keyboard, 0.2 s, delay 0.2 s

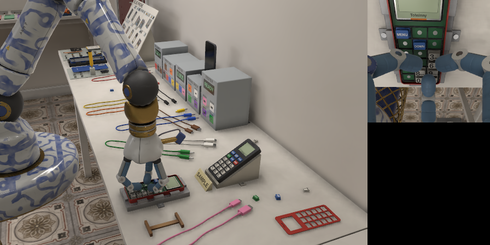R -89 531 712, 0 100 -2, -11 -2 -99, 18, tips 0 -17 133, 15 9 132, -15 8 133. Base. Camera 567, 0 45 89, 100 0 0

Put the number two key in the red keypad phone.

> a1 r4 w49 q10
